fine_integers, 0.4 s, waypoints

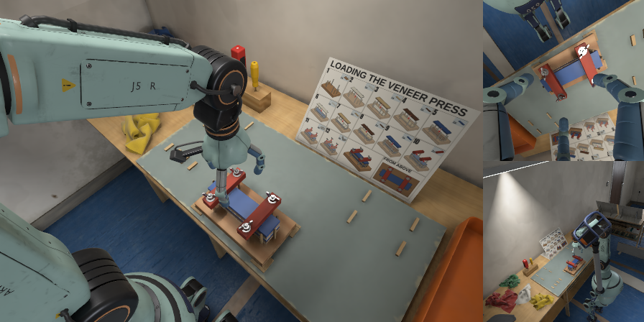R 299 -24 270, -1 -1 -100, 88 47 -1, 103, tips 0 -60 147, 51 30 147, -51 30 147. Base. Camera 91 -270 741, 43 43 -79, 64 -76 -7
29893,-2379,26979,-16116,-26936,234,10283,0,-5976,14675,5106,3002,14683,-5112,2997,14678,0,0,0

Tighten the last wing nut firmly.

30508,-1379,27677,-16103,-26906,119,10351,0,-6000,14672,5138,3033,14680,-5100,2984,14642,-8,-12,0
